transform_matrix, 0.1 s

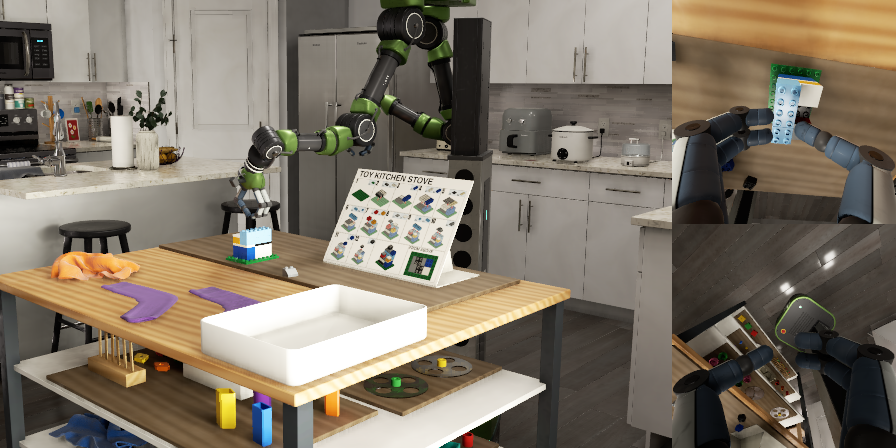R 346 -174 1121, 0 0 -100, -79 -62 0, 21, tips 0 -19 129, 12 18 131, -12 18 131. L 412 668 1011, 1 0 -100, 92 -40 1, 20, tips 0 19 129, 12 -18 131, -12 -18 130. Base. Camera -563 2811 1410, 31 -93 -18, -95 -32 0
right matrix: 0.617 -0.787 -0.003 0.346 -0.787 -0.617 -0.001 -0.174 -0.001 0.003 -1.000 1.121; gripper: 0.021; thumb: 0.000 -0.019 0.129; index: 0.012 0.018 0.131; middle: -0.012 0.018 0.131
left matrix: 0.398 0.917 0.006 0.412 0.917 -0.398 -0.002 0.668 0.001 0.007 -1.000 1.011; gripper: 0.020; thumb: 0.000 0.019 0.129; index: 0.012 -0.018 0.131; middle: -0.012 -0.018 0.130
base: 0.000 0.000 0.000

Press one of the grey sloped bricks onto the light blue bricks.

right matrix: 0.616 -0.787 -0.002 0.346 -0.787 -0.616 -0.001 -0.175 0.000 0.002 -1.000 1.121; index: 0.012 0.018 0.130
left matrix: 0.398 0.917 0.007 0.411 0.917 -0.398 -0.003 0.668 0.000 0.007 -1.000 1.014; gripper: 0.021; thumb: 0.000 0.020 0.129
